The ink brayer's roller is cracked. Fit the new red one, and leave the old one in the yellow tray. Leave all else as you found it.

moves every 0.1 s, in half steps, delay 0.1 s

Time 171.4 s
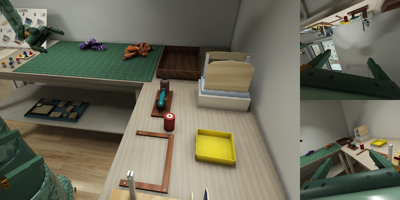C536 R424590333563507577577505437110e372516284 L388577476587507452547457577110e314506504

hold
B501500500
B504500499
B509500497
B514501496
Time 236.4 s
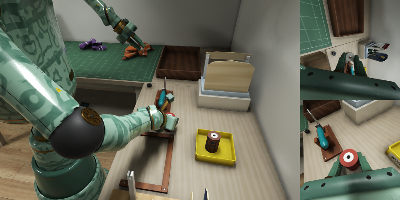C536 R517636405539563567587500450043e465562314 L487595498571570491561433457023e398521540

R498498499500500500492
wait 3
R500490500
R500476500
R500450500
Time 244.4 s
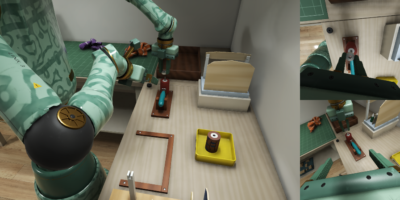C536 R490591412536563568588500453110e465552302 L514612460500600500588500453023e462522497

hold
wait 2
L500502500
L500506500
L500510500
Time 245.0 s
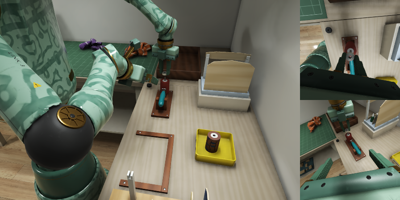C536 R490591412536563568588500453110e465552302 L514612460500600500588500453023e462523497

L500514500
L500516500
L498516499
L500516500
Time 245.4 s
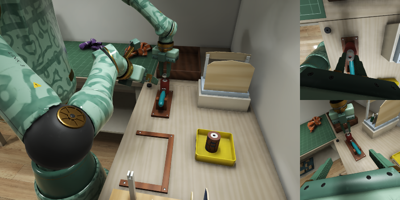C536 R490591412536563568588500453110e465552302 L514616460500600500588500453023e462525496

L500516500
L498516499
L500514500
L500510500
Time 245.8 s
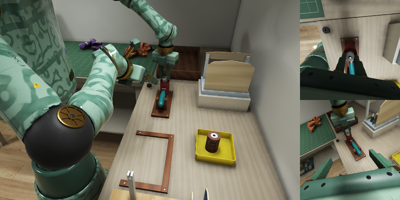C536 R490591412536563568588500453110e465552302 L514619460500600500588500453023e462528495

L498504499
L498502499
hold
hold
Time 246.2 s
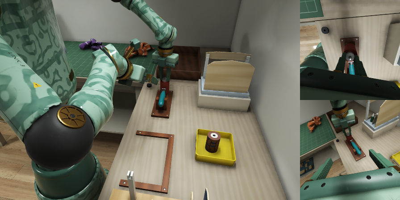C536 R490591412536563568588500453110e465552302 L514621460500600500588500453023e462529494

hold
L498498499500500500525
hold
hold
hold
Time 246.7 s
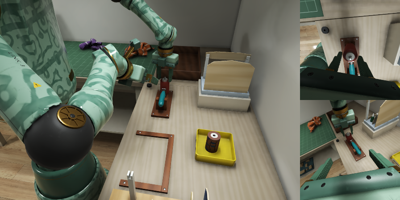C536 R490591412536563568588500453110e465552302 L514621460500600500588500453048e462528494

L499490502
L498474504
L487460514
R498498499 L471452535
